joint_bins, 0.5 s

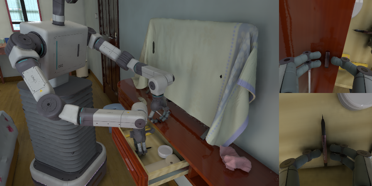R joints 56 20 -45 59 -138 87 -109, 649 -163 -1, 0 0 -100, 68 -73 0, 20, tips 0 -19 129, 12 18 130, -12 18 130. L joints 76 -3 -53 38 -142 89 -98, 704 7 98, 8 10 -99, -63 -76 -13, 22, tips 0 21 128, 12 -18 130, -12 -18 130. Torso joints 187. Camera 923 -860 656, -34 85 -40, 93 38 2

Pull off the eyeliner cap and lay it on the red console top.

133 135 128 145 134 143 135 89 128 119 128 128 136 129 128 137 129 134 133 127 143 134 143 133 99 128 137 127 128 120 128 128 118 128 128
